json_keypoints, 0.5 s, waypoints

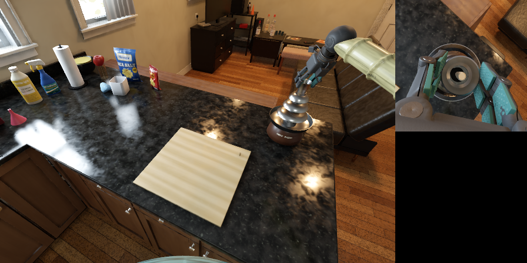R 1036 -196 331, 42 12 -90, 30 -95 1, 54. Base. Head 18 42. Camera 131 25 740, 70 23 -67, 31 -95 0
{"arm": {"points": [985.8, -210.8, 438.6, 1025.2, -160.8, 330.4, 1047.5, -231.4, 331.3]}, "base": [0.0, 0.0, 0.000], "head": [0.315, 0.735]}

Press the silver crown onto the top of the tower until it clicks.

{"arm": {"points": [985.2, -212.0, 442.6, 1017.5, -138.8, 334.9, 1053.7, -253.1, 334.8]}}
